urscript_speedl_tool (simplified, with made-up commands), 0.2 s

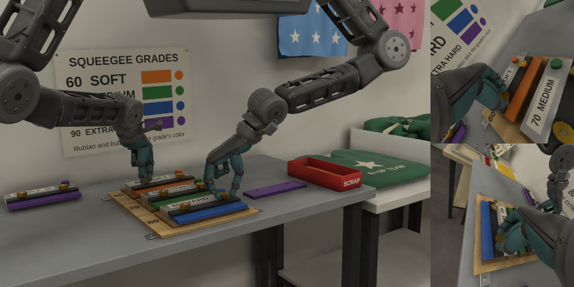R 11 332 1020, 0 100 0, -100 0 -1, 17, tips 15 31 124, 24 64 125, 7 61 126, -10 43 56. L -198 332 1161, 0 100 0, -6 0 -100, 17, tips 14 -30 124, 23 -63 126, 6 -61 125, -10 -43 56. Base. Camera 1236, -1 21 98, 100 3 0

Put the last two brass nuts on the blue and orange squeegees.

right: speedl(in_tool([0.003, 0.005, 0.004, 0.00, 0.00, 1.04]), a=5)
right: rq_move(252)
right: set_thumb([-0.004, -0.006, 0.001])
right: set_index([0.000, 0.000, 0.000])
right: set_middle([0.000, 0.000, 0.000])
right: set_ring([0.000, 0.000, 0.000])
left: speedl(in_tool([0.003, 0.002, -0.001, -0.02, -0.04, -0.99]), a=5)
left: rq_move(211)
left: set_thumb([-0.001, 0.052, 0.011])
left: set_index([0.005, -0.025, 0.006])
left: set_middle([-0.002, -0.029, 0.006])
left: set_ring([0.000, 0.000, 0.000])
set_base([0.000, 0.000, 0.00])
